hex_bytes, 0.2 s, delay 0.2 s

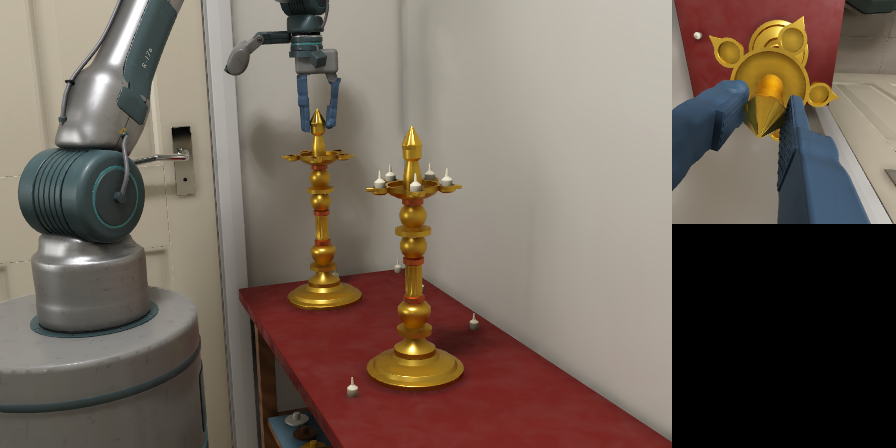R -57 156 1574, 0 100 -1, -100 0 -5, 29. Base. Camera 520, -1 22 97, 100 3 0

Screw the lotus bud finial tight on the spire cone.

7B07EB8017F57F8DA6C25800800800
